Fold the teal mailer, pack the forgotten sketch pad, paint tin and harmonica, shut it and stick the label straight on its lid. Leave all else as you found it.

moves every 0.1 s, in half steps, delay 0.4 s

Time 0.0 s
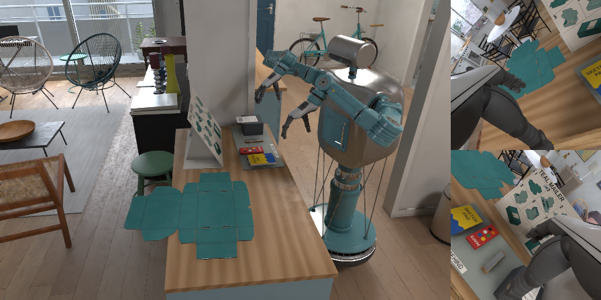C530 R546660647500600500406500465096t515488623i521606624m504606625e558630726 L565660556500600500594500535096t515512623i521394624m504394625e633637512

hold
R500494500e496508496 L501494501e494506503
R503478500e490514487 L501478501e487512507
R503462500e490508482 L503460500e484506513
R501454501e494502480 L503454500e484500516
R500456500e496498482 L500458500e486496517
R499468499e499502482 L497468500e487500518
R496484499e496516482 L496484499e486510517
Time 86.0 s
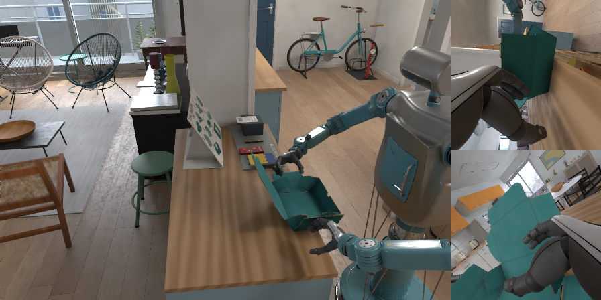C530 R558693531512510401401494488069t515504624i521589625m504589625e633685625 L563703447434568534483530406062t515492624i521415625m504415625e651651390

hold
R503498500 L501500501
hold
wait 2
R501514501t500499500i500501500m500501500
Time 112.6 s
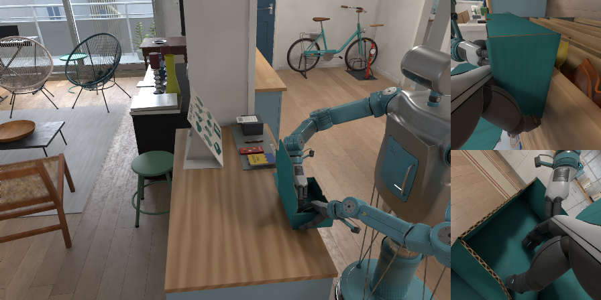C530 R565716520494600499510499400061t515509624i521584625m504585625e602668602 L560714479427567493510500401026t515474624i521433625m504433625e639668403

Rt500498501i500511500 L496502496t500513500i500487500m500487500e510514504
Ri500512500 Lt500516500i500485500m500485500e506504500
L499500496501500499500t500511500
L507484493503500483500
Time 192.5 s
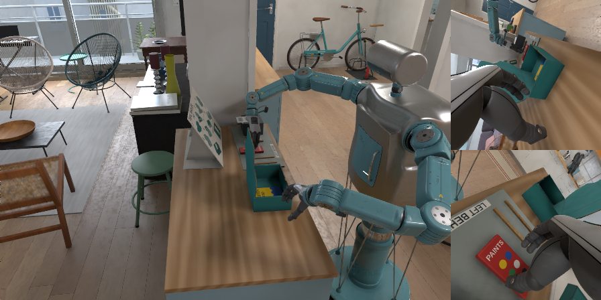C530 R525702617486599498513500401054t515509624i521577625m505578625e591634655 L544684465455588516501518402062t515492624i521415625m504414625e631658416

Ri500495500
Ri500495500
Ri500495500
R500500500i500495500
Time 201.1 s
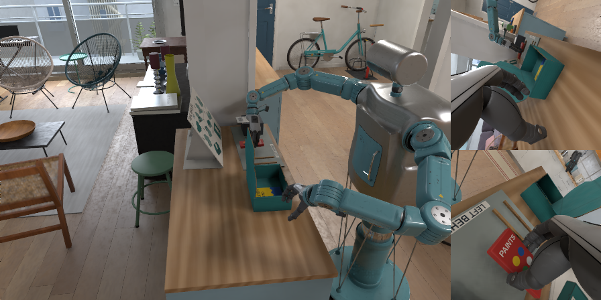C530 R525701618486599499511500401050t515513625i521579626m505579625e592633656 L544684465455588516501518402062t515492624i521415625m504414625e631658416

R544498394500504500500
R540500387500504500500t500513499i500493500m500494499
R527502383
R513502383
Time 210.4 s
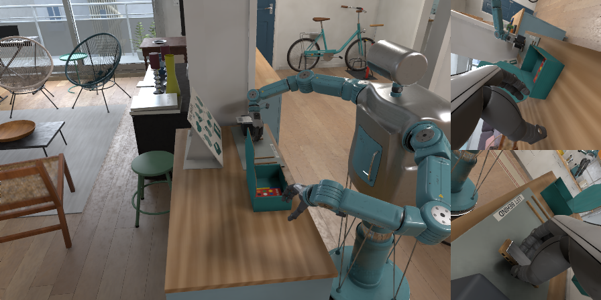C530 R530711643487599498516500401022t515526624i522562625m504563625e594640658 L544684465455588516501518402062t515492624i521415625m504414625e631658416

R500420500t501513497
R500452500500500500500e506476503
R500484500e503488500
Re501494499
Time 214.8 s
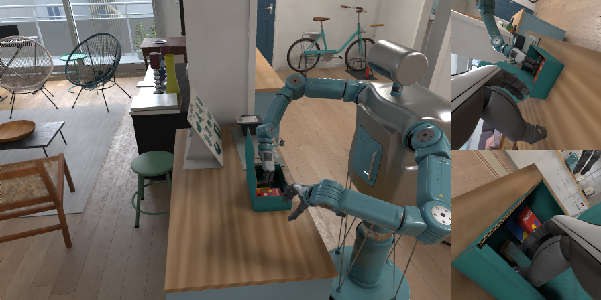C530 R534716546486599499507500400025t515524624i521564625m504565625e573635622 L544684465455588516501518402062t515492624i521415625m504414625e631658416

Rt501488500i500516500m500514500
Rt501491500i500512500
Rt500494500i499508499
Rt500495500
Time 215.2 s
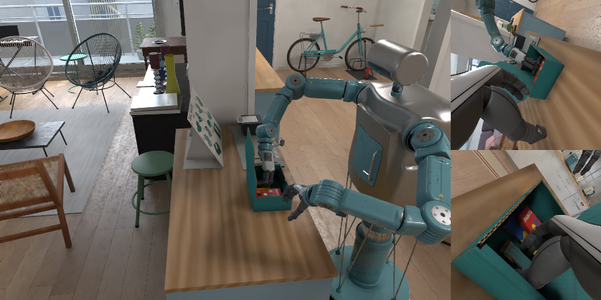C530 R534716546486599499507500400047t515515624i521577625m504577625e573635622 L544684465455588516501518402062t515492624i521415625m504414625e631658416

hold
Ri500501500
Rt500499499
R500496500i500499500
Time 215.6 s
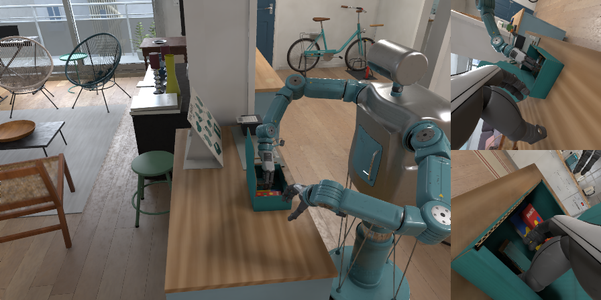C530 R534716546486599499507500400066t515506624i521588625m504585625e572635622 L544684465455588516501518402062t515492624i521415625m504414625e631658416

R501476501
R501452501t500499500i500498501
R503442500i500498500
R503438500t500500501i500498500
R506412500t500503500
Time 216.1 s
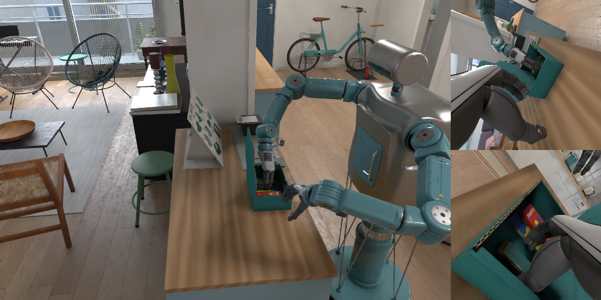C530 R534715546486599499507500400066t515506624i521588625m504585625e573633622 L544684465455588516501518402062t515492624i521415625m504414625e631658416

R506392508499500501500t500503500 L493500501501502501500
R489420551492496514500 L458496506506506517500
R467462598483492528500 L418492511508512531500
R456486620476490535500 L401494520508512531500
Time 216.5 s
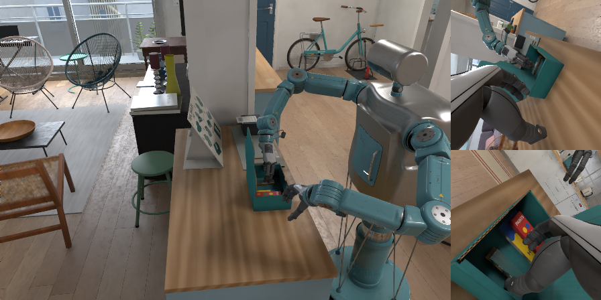C530 R534702546486599499507500400065t515505624i521586625m504585625e574623625 L544684465455588516501518402062t515492624i521415625m504414625e631658416

R456490623475490537500 L405496521506510525500e429514548
R459488620477492537500 L418498523503506517500
R458488616479492535500 L429498525
R453488603480492534500 L458498520
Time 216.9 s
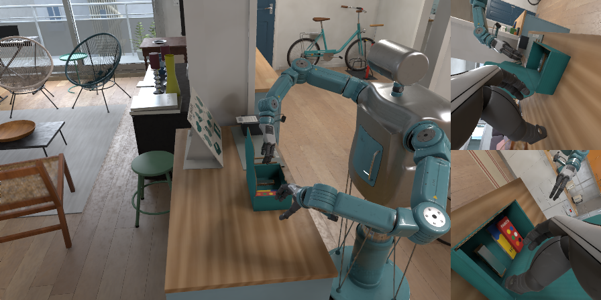C530 R530687559472595490511493401063t515508624i521586625m504585625e583624644 L532683467444579523492523403062t515492624i521415625m504414625e621663423

R448492578483492528500
R439494527490496518500
R436498484497498508500
R458500477
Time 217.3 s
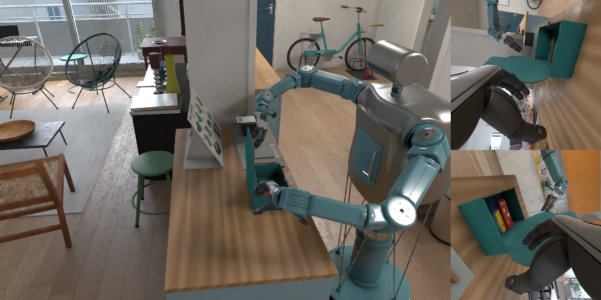C530 R520684584449581472521480404063t515508624i521586625m504585625e596638660 L515682472437573527486524404062t515492624i521415625m504414625e608662433

hold
hold
hold
hold
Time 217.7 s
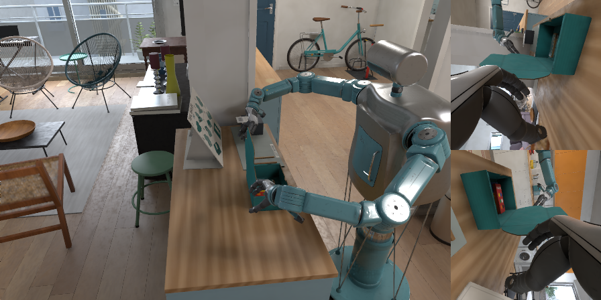C530 R507682589442573465527476407063t515508624i521586625m504585625e590642654 L515682472437573527487524404062t515492624i521415625m504414625e608662433

hold
L499500499
hold
hold
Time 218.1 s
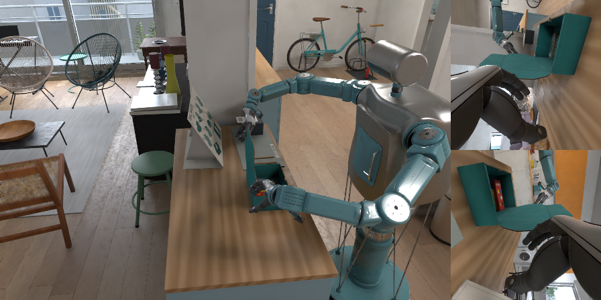C530 R507682588441573465527477406063t515508624i521586625m504585625e590642654 L515682472437573527487524404062t515492624i521415625m504414625e608662433

hold
R499500490 L497500514
R500500480 L497500528
R510502482e501492501 L503500528500498500500
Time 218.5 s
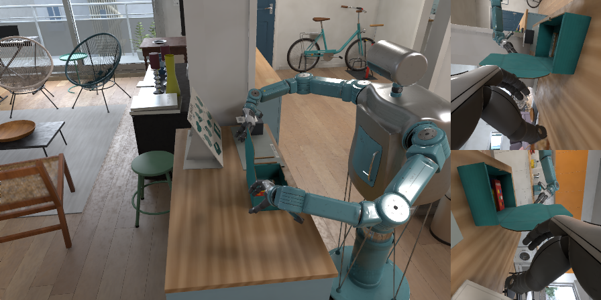C530 R507682588441573465527477406063t515508624i521586625m504585625e590642654 L515682472437573527487524404062t515492624i521415625m504414625e608662433

R520500489 L513500521
R525498492 L520500514
R527500490 L525502511
R527500484 L525500517
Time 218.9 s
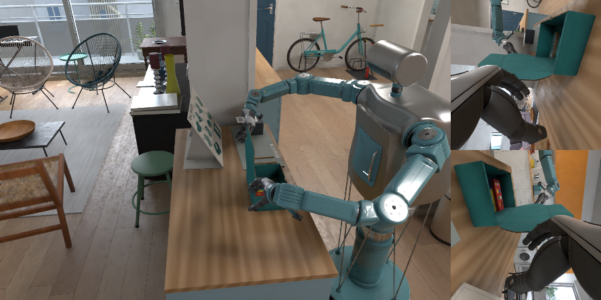C530 R507683585441573465527477406063t515508624i521586625m504585625e590641654 L514682477437573526487524404062t515492624i521415625m504414625e608663433

R528500480 L527500524i500499500
R528500475503500500500m500506500 L525500528499500501500i500495500
R528500469m500510501 L525502534497500500500i499491500
R524502467m500512501 L521502535i499490500
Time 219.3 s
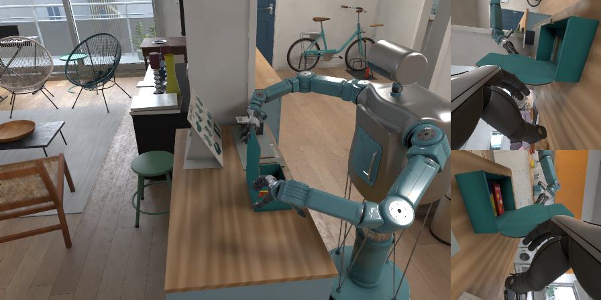C530 R513682584441573465526476406060t515508624i521586625m504581625e593640657 L519682479437573526488524404060t515492624i521419625m504415625e612665430

R521500470m500509500 L517502534m500500501
R517500469m500507500 L514502534i500499500
R513498467 L511500534i501502500m500499500e499496499
R510500467 L506500537i501503500m500498500
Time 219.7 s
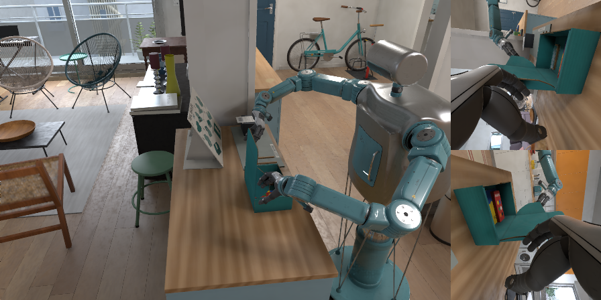C530 R518682579441573466526477406062t515508624i521586625m504584626e594639659 L525682485437573525488523403062t515492624i521414625m504415625e615666428

R506500475m500501500 L501500530i500502500
R497500511 L499500493500500500500m500495500
R489500551m499500499 L496500451m500494500
R484502572m499499499 L496500428
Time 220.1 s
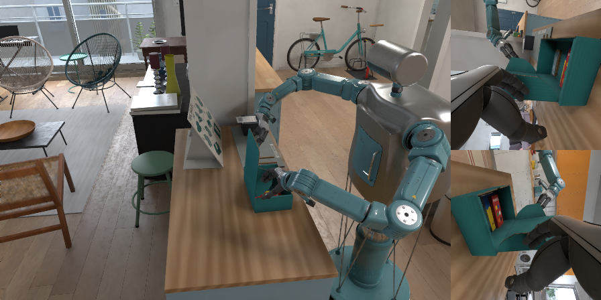C530 R521682572441573466526477406064t515508624i521586625m504589626e593637657 L527682492437573525488522403061t515492624i521414625m504418625e615666428

R484500569m500499500 L497500429
R490500544m500498500 L496500456m500501500
Rm500498500 L499500484m500502500
R499500501m500498500
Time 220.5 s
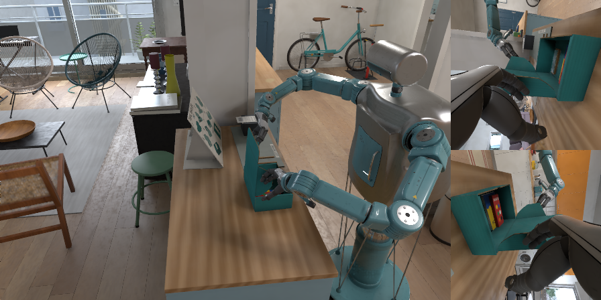C530 R520682580441573466526477406064t515508624i521586625m504588625e596639660 L527682485437573525488523403063t515492624i521414625m504413625e617665427

hold
hold
hold
hold
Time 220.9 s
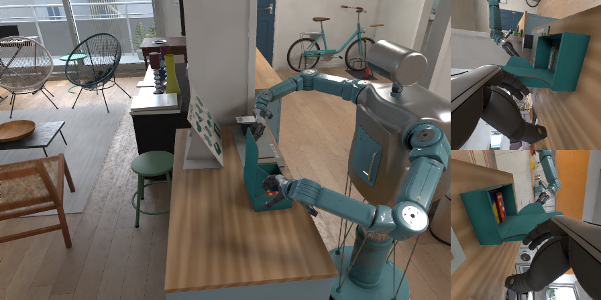C530 R518682586441573466526478406063t515508624i521586625m504586625e597640661 L526682479437573525488523403062t515492624i521414625m504414625e618665426

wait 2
R514478489476498504500
R528454480455496508500
R535446479448494510500
R533444473450496513500
R528440460460500520500
R527432448476508527500
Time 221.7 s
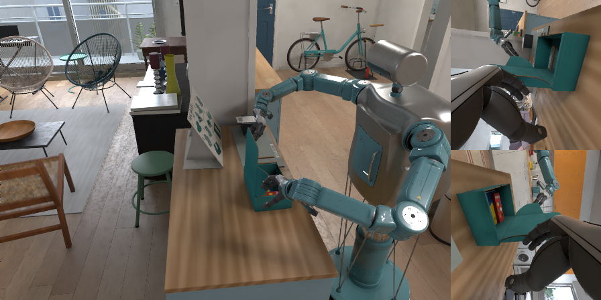C530 R520679583440568457527467410063t515508624i521586625m504585625e601643663 L526682479437573525488523403062t515492624i521414625m504414625e618665426

R523422429496516535500
R518418414511524540500
R517414407517528542500
R511418407518528544500e442430465
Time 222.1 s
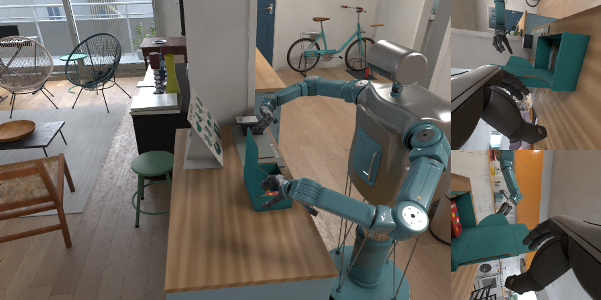C530 R527665576434543439534445424063t515508624i521586625m504585625e605650666 L526682479437573525488523403062t515492624i521414625m504414625e618665426

R497442409524528541500e428422439
R479474411531530534500
R459500417535528527500
R443522424534524520500
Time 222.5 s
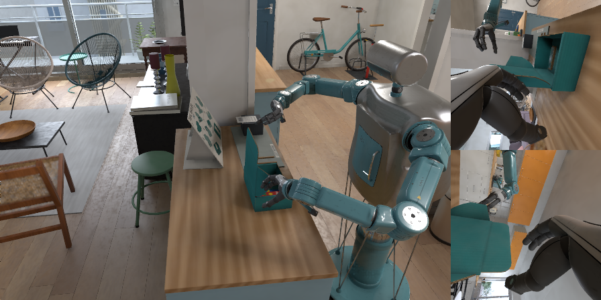C530 R530646558414524455534461414063t515508624i521586625m504585625e597641661 L526682479437573525488522403062t515492624i521414625m504414625e618665426

R429526443524518513500
R426526463514510508500
R453524484506504503500
R486522497
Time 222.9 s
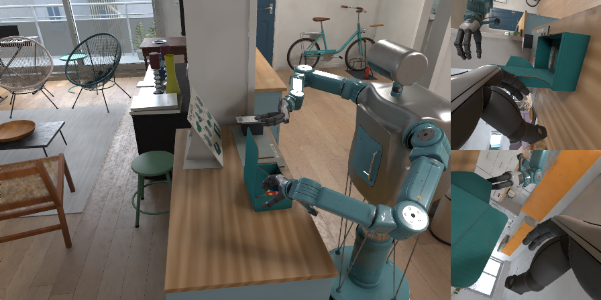C530 R524641540403510478521490403063t515508624i521586625m504585625e581627641 L526682479437573525488522403062t515492624i521414625m504414625e618665426

R504520501
R511516503
R518512504
R525510506
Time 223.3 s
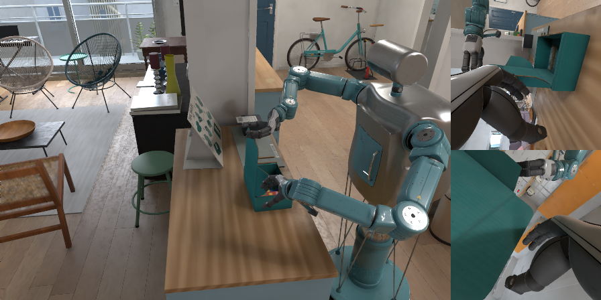C530 R512646533401507485515500401063t515508624i521586625m504585625e576629632 L526682479437573525488522403062t515492624i521414625m504414625e618665426

R531514506i501499500e503500506
R531522506
R531532506i502499501
R528542506 L499500501
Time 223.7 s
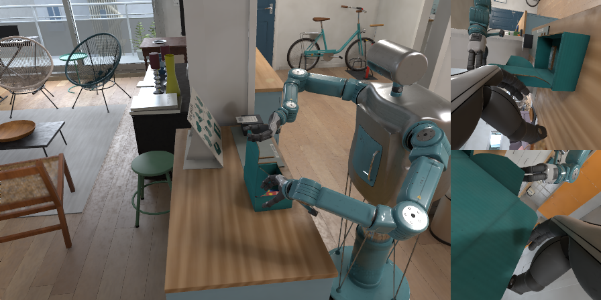C530 R515649534401507485515500401063t515508624i520586625m504585625e577631634 L526682479437573525488522403062t515492624i521414625m504414625e618665426

R523552506i505499501
R517564506
R513570504i507499501
R513554504
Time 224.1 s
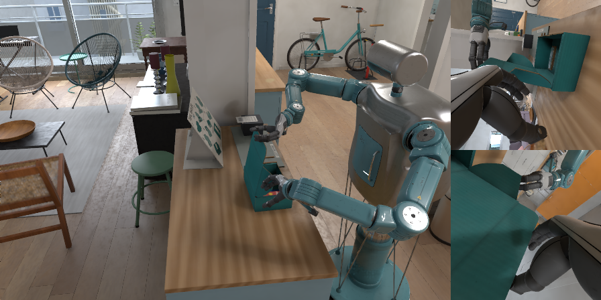C530 R523651535401506485515498401062t514508624i517586625m504585625e578633636 L527682479436573525488522403062t515492624i521414625m504414625e618665426

R525540506i504498500
R535532507e503514503
R537530508
R537532508
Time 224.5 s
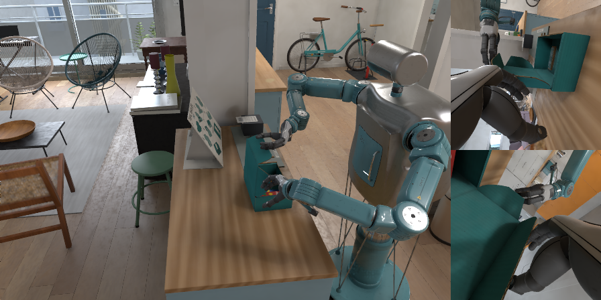C530 R527662535401507485515499401063t515508624i521586626m504585625e578641637 L526682479437573525488523403062t515492624i521414625m504414625e618665426

R537534508i501498499
R535536507
R534538508
R531536508
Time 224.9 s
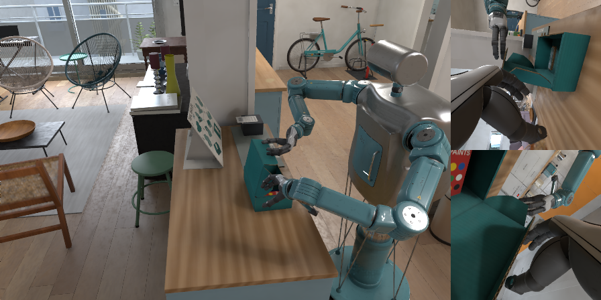C530 R535667536401506485515499401063t515508624i522586626m504585625e579645638 L526682479437573525488522403062t515492624i521414625m504414625e618665426

R518526504
R504512501i501500501
hold
hold
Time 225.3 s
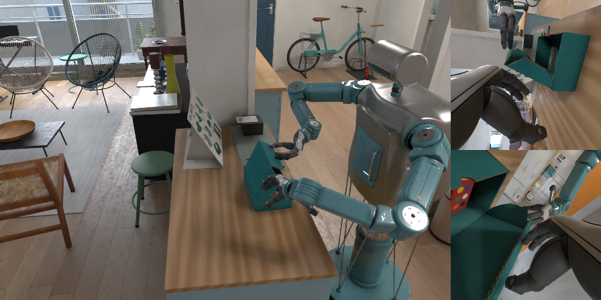C530 R543673538401506485515499401062t515508624i522584625m504585625e580650639 L526682479437573525488523403062t515492624i521414625m504414625e618665426

R497474506t500505500i500496500m500496500e497472506 Lt500495500i500504500m500505500
R497442511t500506500m500495500e497448511 Li500505500
R497426511i499496500m500495500 Lt500495500i500505500m500505500
R494430517501500496500t500504500i499497500m500499500 Lt500496500m500501500
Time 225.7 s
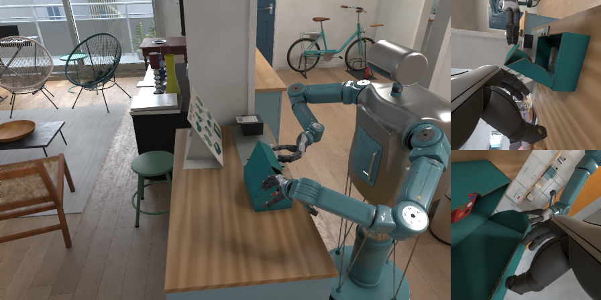C530 R545675538401506485515499401062t515508624i522583625m504585625e581651639 L526682479437573525488522403062t515492624i521414625m504414625e618665426

R480450551503494477500t501512499i499492499m500497500 Lt500487499i500508499m500504499
R467472586504488459500t500501500i501500500m500499500 Lt500498500i500502500m500502500
R465482595501488453500t500497500i500502500 Lt500503500i500499500m500501500
R467486586501488456500 Lm500499500
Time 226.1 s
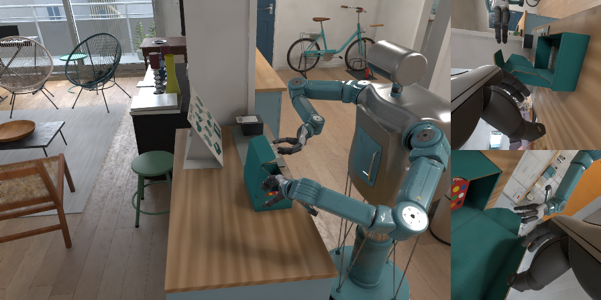C530 R544663540401507485515500401052t515513624i521580625m504581625e581640642 L526682479437573525488523403052t516487624i521420625m504419625e618665426

R472488568501490462500 L501502496501500499500
R480492545499494473500i500501500 L508504494504498493500
R487498530499496482500 L516504493508496489500
R490502524500496486500 L516506493511496486500
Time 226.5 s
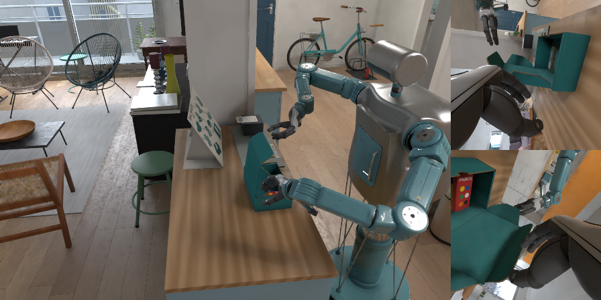C530 R538658557409534478522497403048t515516624i521578625m504579625e597624660 L526682479437573525488522403047t515484624i521422625m504421625e618665426

R487496521499496487500 L517506492511498486500
R486496523499496487500e508458486 L517506492510498487500
R490500524500496486500e507486499 L517506492510496487500
R492508528501496484500e504502504 L517506494511496489500
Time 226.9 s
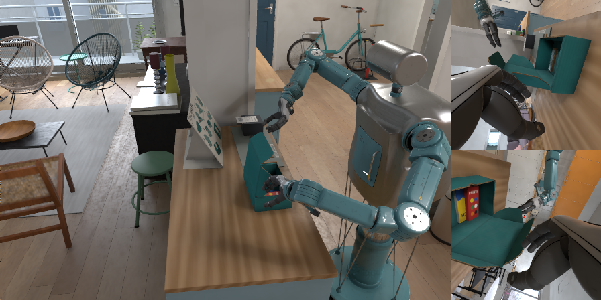C530 R535658567418550473526492404050t515514624i521579625m504579625e603610660 L529683478440576527491527404050t515486624i521421625m504421625e619665425

R480530537500494475500e492528508 L511504497516492484500
R469560548496490462500e475558508 L503500500520486477500
R463588557490488453500e459580501 L493498507524480473500
R460596554487488450500e451586490 L486496511527474470500
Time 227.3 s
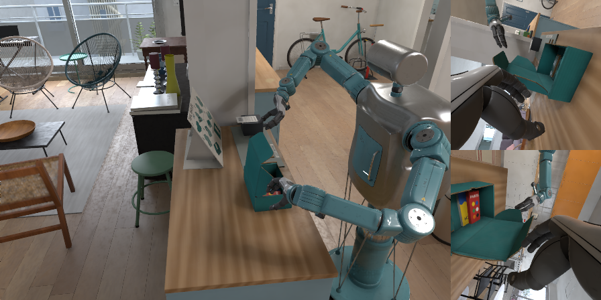C530 R533657572424557470529489405050t515514624i521579625m504579625e605606659 L533684477447579532497536407050t515486624i521421625m504421625e622666423

R466578537484496453500e455578480 L484494513530470470500
R475548517482508456500e467556482 L484494513531470469500e504500499
R479524501480520460500 L484496513531470469500e503496497
R480508492480526463500 L484494513531470469500
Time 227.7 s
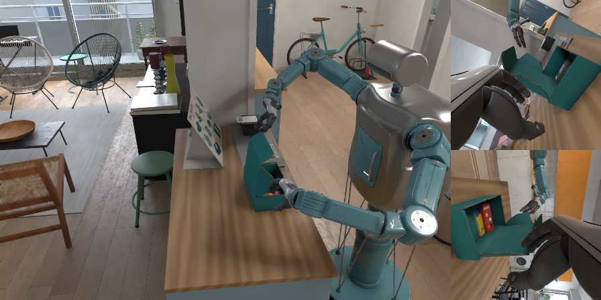C530 R527672582446575462531475408050t515514624i521579625m504579625e597621659 L533684478457581539515549414050t515486624i521421625m504421625e623667424

R482502487479528462500 L486496514531470469500
R480496486477530460500 L484494513531470469500
R480498486479532459500 L484494513531470469500
R482498484480532460500 L484494516531470469500
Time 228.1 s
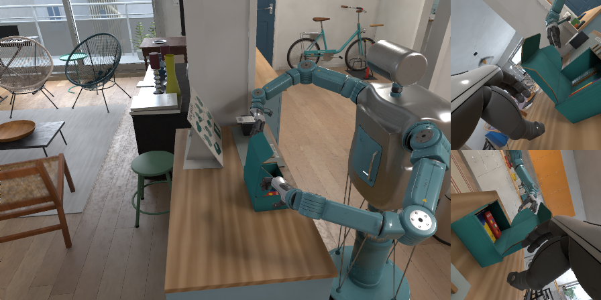C530 R522682584468582453512455412050t515514624i521579625m504579625e592629655 L530683481466580549546559434050t515486624i521421625m504421625e623667423

R482498484479532462500 L486496514531468469500
R483498486477532460500 L484496513531468469500
R483498486477530460500 L484496513531470466500
R482498484480530460500 L486496514531470466500
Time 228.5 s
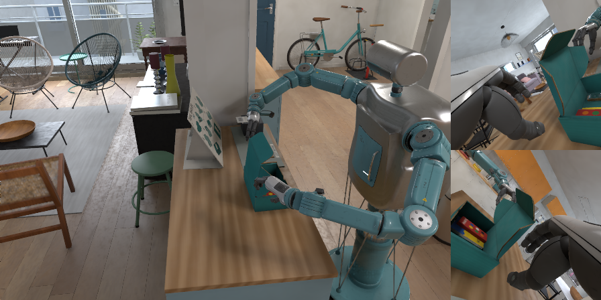C530 R518681581482582446477443421050t515514624i521579625m504579625e590631654 L527682484473575561572558461050t515486624i521421625m504421625e623665422

R482500484480532460500 L490496510523478477500e489458492
R483498486477532460500 L496498504511490489500e496476496
R484498487477532460500
R484500484479532462500
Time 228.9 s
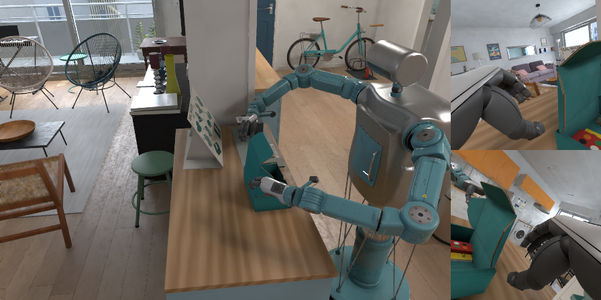C530 R515681578492576436443443440050t515514624i521579625m504579625e589632653 L524680488475566571590543492050t515486624i521421625m504421625e622659421

R489502489484522470500
R494500494493510487500
R499498499
hold
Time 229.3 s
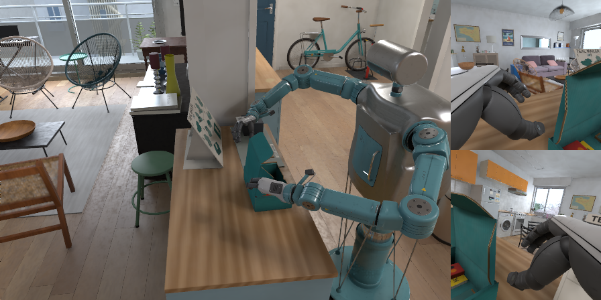C530 R511680574497566425416457466050t515514624i521579625m504579625e588633652 L523680489475563574593536501050t515486624i521421625m504421625e621656420

hold
R504500490500498506500 L503500511500502506500
R513498473499494513500 L504500530497506514500
R518500465499492516500 L504498541497508517500
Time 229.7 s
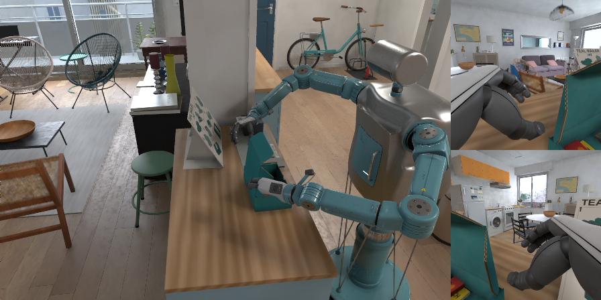C530 R510680573497563422410464474050t515514624i521579625m504579625e588633652 L523680489475563574593536501050t515486624i521421625m504421625e621656420

R516498465497492514500 L501496541499508516500
R510498467497494511500 L499498533497508511500
R504498470499492507500 L496498527499508507500
R501498473500492506500 L494498525499508504500
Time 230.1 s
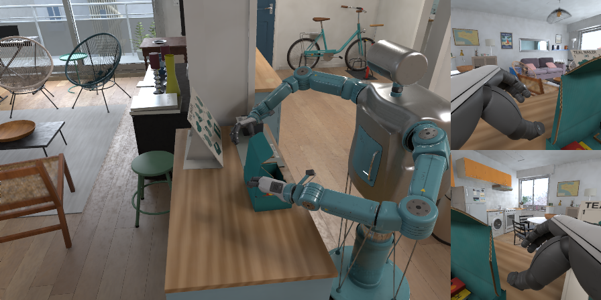C530 R512680569496562422413458472050t515514624i521579625m504579625e588637652 L523680493473562574591542498050t515486624i521421625m504421625e620658421

R501496473500492506500 L494498525499508504500
R506500477499492510500t501500501 L497498523499508510500
R510500482499492516500t501501501 L504502518497508517500
R518504487497490525500 L514504517496510527500
